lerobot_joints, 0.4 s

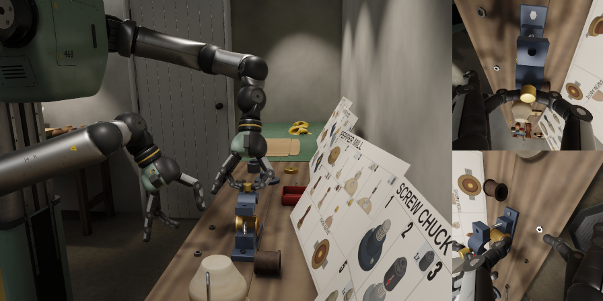R joints -6 25 -31 129 -32 -83 -130, 417 -99 117, 48 9 -87, -80 -35 -48, 52, tips 0 -36 145, 23 102 129, 0 34 147, -23 102 129. L joints 73 22 -88 83 -66 -2 -33, 545 -4 145, -3 -36 -93, 100 0 -3, 16, tips 0 18 129, 23 -87 141, 0 -16 131, -23 -77 146. Torso joints 915. Base. Camera 676 -868 435, -20 96 -21, 98 19 -4
{"right_j1.pos": -5.9, "right_j2.pos": 24.6, "right_j3.pos": -30.8, "right_j4.pos": 128.7, "right_j5.pos": -31.8, "right_j6.pos": -82.7, "right_j7.pos": -130.5, "right_grip.pos": 42, "right_thumb_x.pos": 0.0, "right_thumb_y.pos": -35.9, "right_thumb_z.pos": 145.0, "right_index_x.pos": 23.0, "right_index_y.pos": 102.2, "right_index_z.pos": 129.3, "right_middle_x.pos": 0.0, "right_middle_y.pos": 34.2, "right_middle_z.pos": 146.8, "right_ring_x.pos": -23.0, "right_ring_y.pos": 102.1, "right_ring_z.pos": 129.3, "left_j1.pos": 73.3, "left_j2.pos": 22.4, "left_j3.pos": -88.2, "left_j4.pos": 82.7, "left_j5.pos": -66.0, "left_j6.pos": -2.2, "left_j7.pos": -33.2, "left_grip.pos": 13, "left_thumb_x.pos": 0.0, "left_thumb_y.pos": 18.4, "left_thumb_z.pos": 128.9, "left_index_x.pos": 23.0, "left_index_y.pos": -86.9, "left_index_z.pos": 141.4, "left_middle_x.pos": 0.0, "left_middle_y.pos": -15.6, "left_middle_z.pos": 130.6, "left_ring_x.pos": -23.0, "left_ring_y.pos": -77.3, "left_ring_z.pos": 145.5, "t1.pos": 915.4, "forward.pos": 0.0, "left.pos": 0.0, "turn_left.pos": 0.0}

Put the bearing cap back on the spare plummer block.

{"right_j1.pos": -15.5, "right_j2.pos": 4.3, "right_j3.pos": -11.5, "right_j4.pos": 128.6, "right_j5.pos": -30.9, "right_j6.pos": -87.0, "right_j7.pos": -143.4, "right_grip.pos": 42, "right_thumb_x.pos": 0.0, "right_thumb_y.pos": -35.8, "right_thumb_z.pos": 145.2, "right_index_x.pos": 23.0, "right_index_y.pos": 102.2, "right_index_z.pos": 129.3, "right_middle_x.pos": 0.0, "right_middle_y.pos": 34.6, "right_middle_z.pos": 146.9, "right_ring_x.pos": -23.0, "right_ring_y.pos": 102.2, "right_ring_z.pos": 129.3, "left_j1.pos": 72.6, "left_j2.pos": 21.9, "left_j3.pos": -88.4, "left_j4.pos": 82.0, "left_j5.pos": -65.5, "left_j6.pos": -2.8, "left_j7.pos": -33.7, "left_grip.pos": 1, "left_thumb_x.pos": 0.0, "left_thumb_y.pos": 6.5, "left_thumb_z.pos": 121.1, "left_index_x.pos": 23.0, "left_index_y.pos": -89.0, "left_index_z.pos": 140.0, "left_middle_x.pos": 0.0, "left_middle_y.pos": 5.3, "left_middle_z.pos": 116.6, "left_ring_x.pos": -23.0, "left_ring_y.pos": -77.2, "left_ring_z.pos": 145.6, "t1.pos": 916.9, "forward.pos": 0.1, "left.pos": -0.1, "turn_left.pos": 0.0}
